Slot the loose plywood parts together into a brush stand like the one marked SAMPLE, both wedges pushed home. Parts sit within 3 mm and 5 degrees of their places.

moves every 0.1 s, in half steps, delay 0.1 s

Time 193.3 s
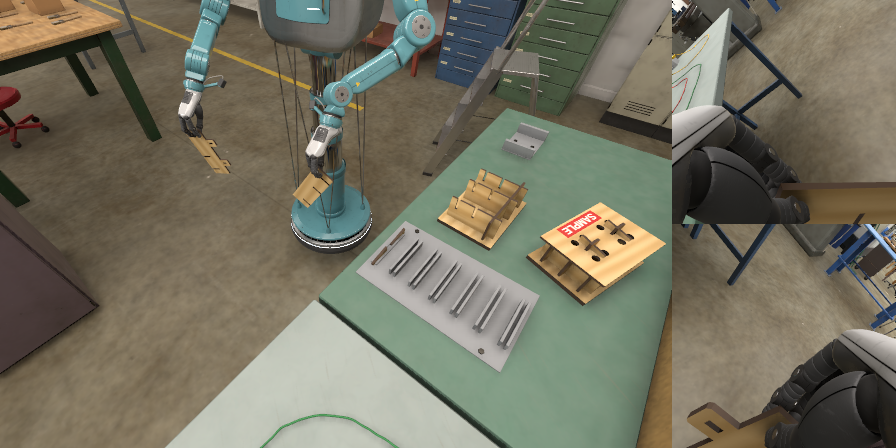C548 R382656503500600500453500412000t510540624i522553625m502557626e396586595 L488656447500600500547500588000t515461624i521447626m504445625e558583505

R502540500t507526489i496487494m503488494e508546500 L500542500e494548508
R502548500e510548497 L500550500e492550508
R500550500e510548497 L500550500e492550508
R498548500t508526489i497485493m501486493e508546498 L500546500e494548506
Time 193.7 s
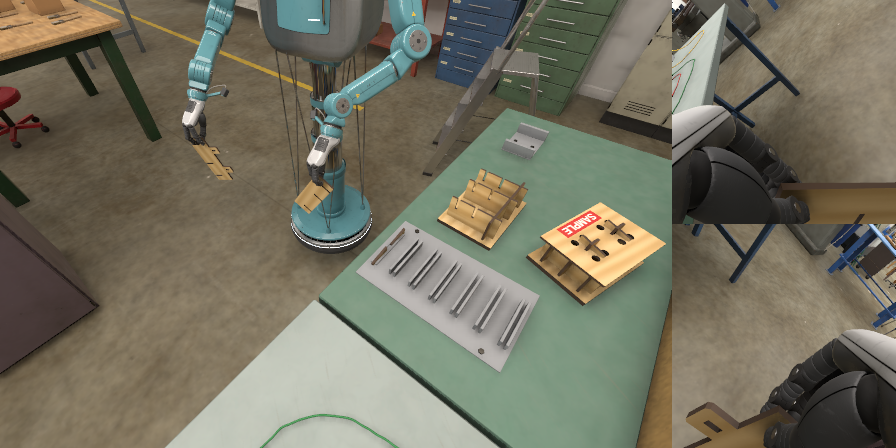C548 R382665503500600500453500411000t511540624i522553625m504557627e398595594 L488665447499600500547500588000t515461624i521447626m504445625e557592507

R500542500e504544500 L500542500e496546504
R500540500t509526488i499484492e504544500 L500540500e498546504
R500542500i502482492m501488494e504546500 L500542500500500498500e498546504
R500544500i503481491m501490494e504546500 L500544500e498546504
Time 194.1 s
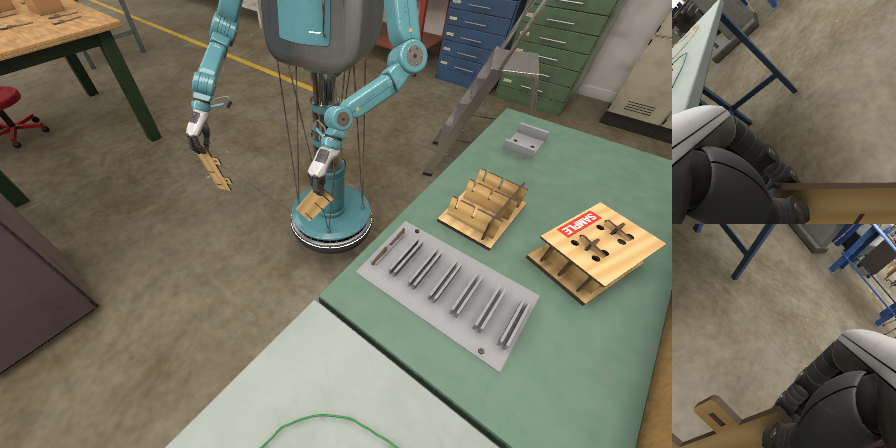C548 R382675503500600500453500411000t512539624i516554625m503554626e399605594 L488675447499600500547500588000t515461624i521447626m504445625e556602508

R500540500m502492495e502546500 L500540500e500546504
R500542502e502546500 L500542502e500546504
R500542502t503527487i499482492e502544500 L500542500e500546504
R500540500e502544500 L500540500e500544502
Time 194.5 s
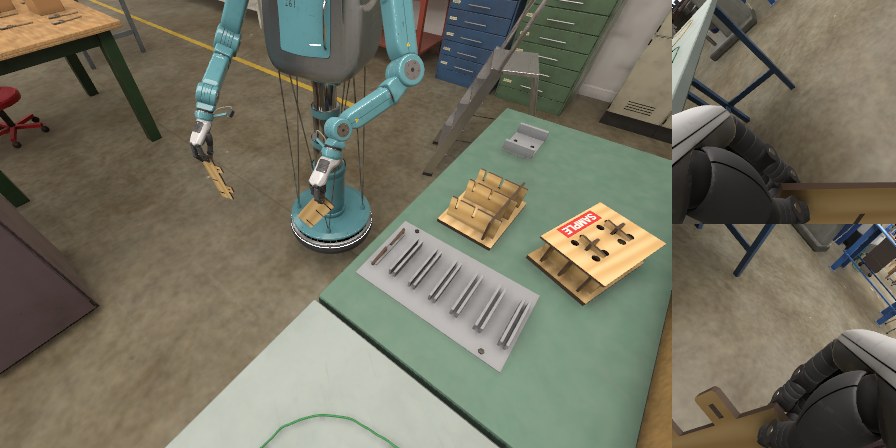C548 R382682503500600500453500412000t516539624i521554625m504553625e400615594 L488683447500600500547500588000t515461624i521447626m504445625e556612509

R500538500i498484492m500490494e502544500 L498538500e502544502
R500542500i496486493m500488494e502546500 L500542500e500546504
R500542500e502546498 L500542500e500548504
R500544500t505528487i494488494m500489494e502546498 L500544500e500548504
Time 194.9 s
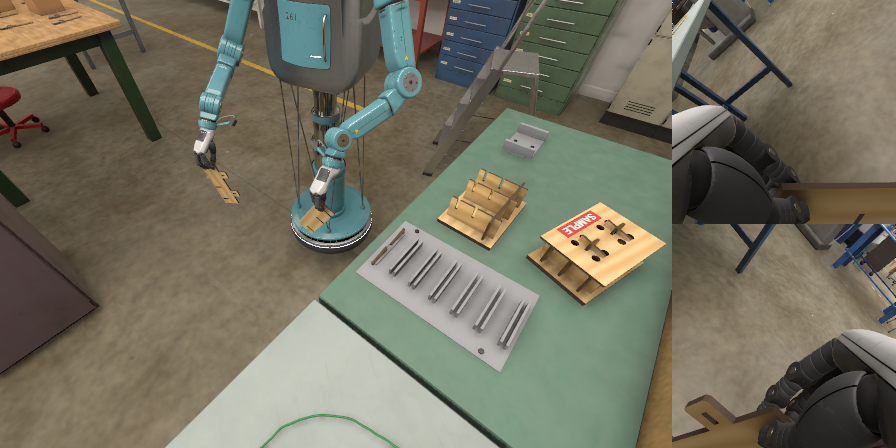C548 R382691503500600500453500412000t515538624i526552625m504555625e400624595 L488691447500600500547500588000t515461624i521447626m504445625e556622509

R502542500e502546500 L500542500e500546502
R502542500i496485493e502546498 L500544500e500546502
R500540500502500500500i498482492m502491496e502546500 L500540500e500546502
R500542500e502546500 L500542500e500546502
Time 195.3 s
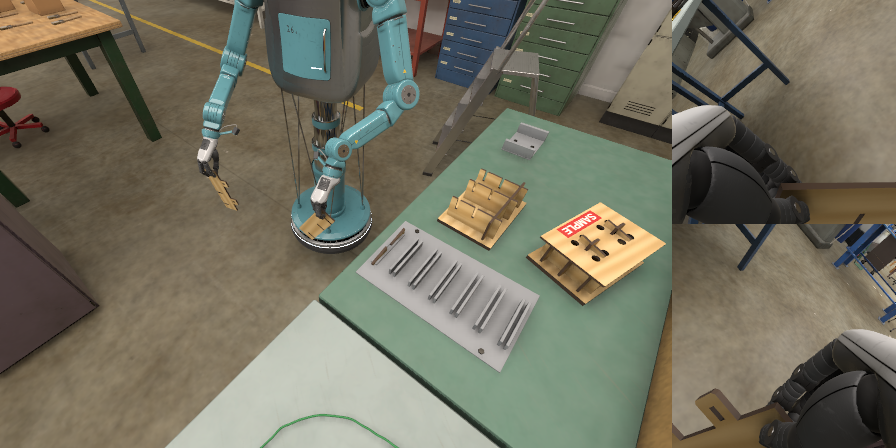C548 R382702503500600500453500412000t515539624i520555625m503554625e400634595 L488702447500600500547500588000t515461624i521447626m504445625e556632510

R500544500i502480491e502546500 L500542500e500546502
R500542500e502546502 L500542500e500546502
R500540500t501526488m500492496e502546502 L500540500t505472488i498521490e500546504
R500542500e502546502 L500542500e500546504
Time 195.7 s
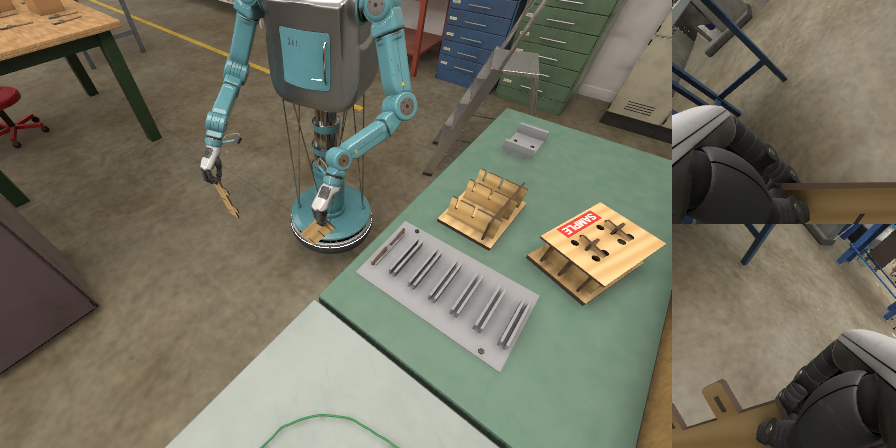C548 R382711503500600501453501412000t518540624i519555625m505553625e401644595 L488711447500600500547500588000t515461624i521447626m504445625e556642510

R500542500e502546502 L500542500e500546504
R500542500e502546502 L500542500e500548504
R500542500e502546502 L500542500e498548504
R500540500e502546502 L500540500e500548504
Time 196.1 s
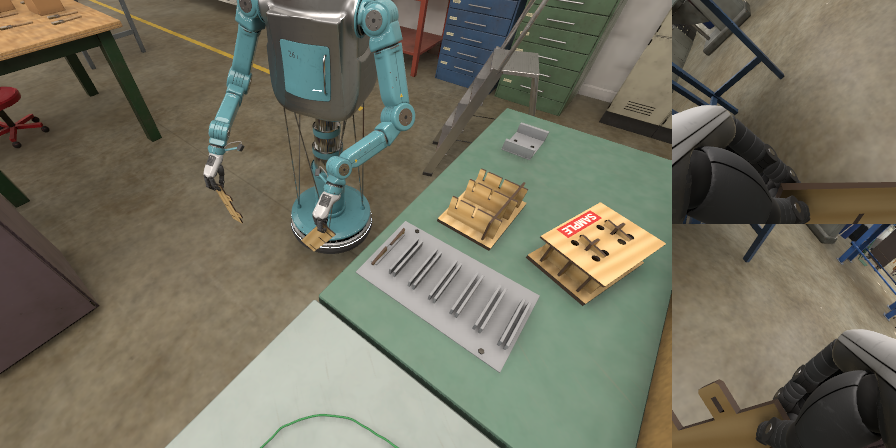C548 R382720503500600501453501412000t518540624i520555625m504553625e401653595 L488720447500600500547500588000t515461625i521447626m504445625e555652511

R500536500t499526488i500481491m501493496e502546502 L500536500e500548504
R500530500e502546504 L500530500e502546504
R500524500e502538504 L500524500e502538504
R500514500498500500500i503479490e504524502 L500514500e498524506
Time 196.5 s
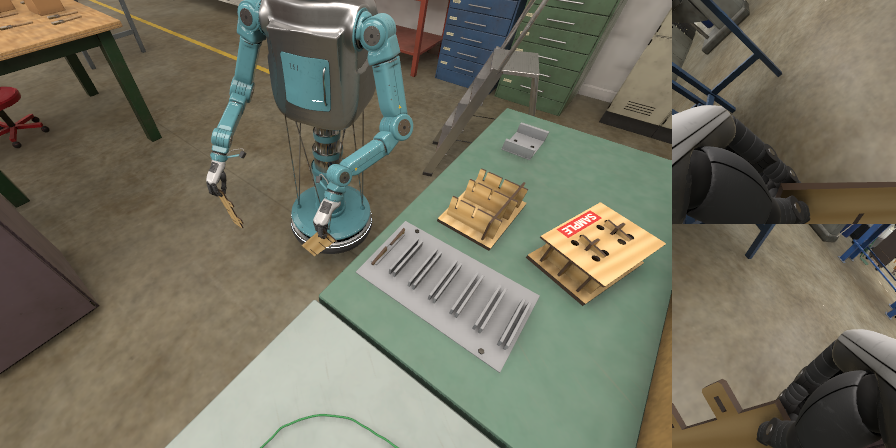C548 R382727503500600501453501412000t517540624i517555625m504552624e402663595 L488727447500600500547500588000t515461625i521447626m504445625e556662512

Re506508500
hold
R500502500t499526488i500480491m500492496 L500502500
hold
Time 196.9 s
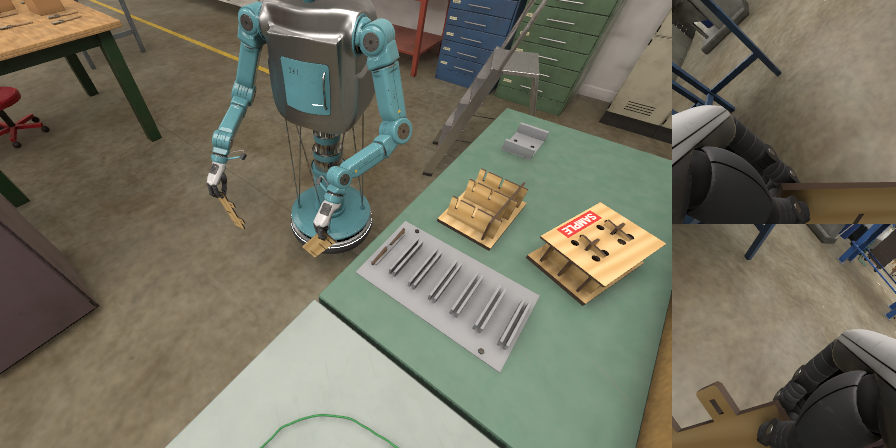C548 R382729503500600500453500412000t517540624i520555625m505553625e403666596 L488729447500600500547500588000t515461625i521447626m504445625e555665513

Ri499482492
Ri497484493
R500506500 L500506500
R500514500i499483492e504516498 L500514500e496516506
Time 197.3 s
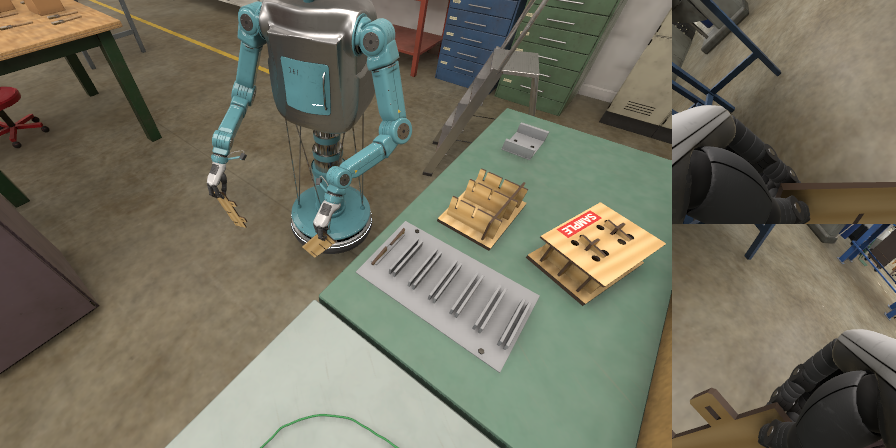C548 R382729503500600500453500412000t515539624i521554625m504554625e403666596 L488729447500600500547500588000t515461625i521447626m504445625e555665513

R502522500i500481491e506528500 L500522500e496530508
R502530500i498483492e504536500 L500532502e498538506
R500536500i495488495m501489495e504540498 L500538500e498542504
R500546502502500500500t503526488i497485493e506546498 L502546502e496546506
